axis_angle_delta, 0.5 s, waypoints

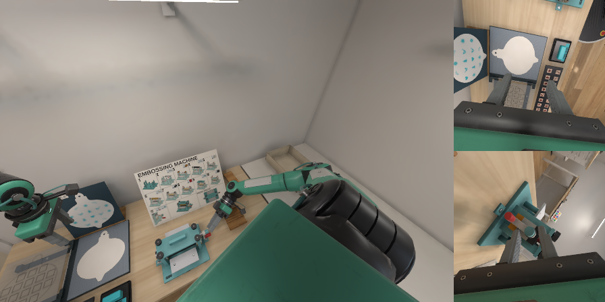R 402 -229 89, -13 90 -41, -67 22 71, 30. L 608 157 333, 0 0 -100, -95 31 0, 59. Base. Camera 117 -59 844, 54 -52 -66, -69 -73 0

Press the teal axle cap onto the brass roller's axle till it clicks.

right position: 0.2 -2.2 7.1; gripper: 6.0
left position: 0.0 0.0 0.0
base: 0.0 0.0 0.0
